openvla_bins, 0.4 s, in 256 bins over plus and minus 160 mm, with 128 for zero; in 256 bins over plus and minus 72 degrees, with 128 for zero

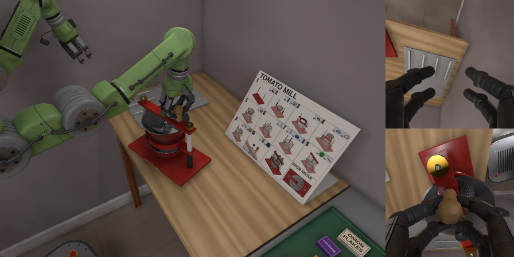R -55 -59 919, -8 66 75, -86 34 -39, 14, tips 19 -14 145, 18 15 146, -18 5 142, -18 -5 142. L -442 -287 1091, 22 58 79, -72 -45 53, 44, tips 18 30 147, 18 -30 146, -18 -30 146, -18 30 146. Base. Camera 794, 0 -76 -65

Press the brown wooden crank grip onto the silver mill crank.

128 129 129 128 128 128 0 128 128 128 128 128 128 128 128 128 128 128 128 128 128 128 128 128 128 88 128 128 128 128 128 128 128 128 128 128 128 128 128 128 128
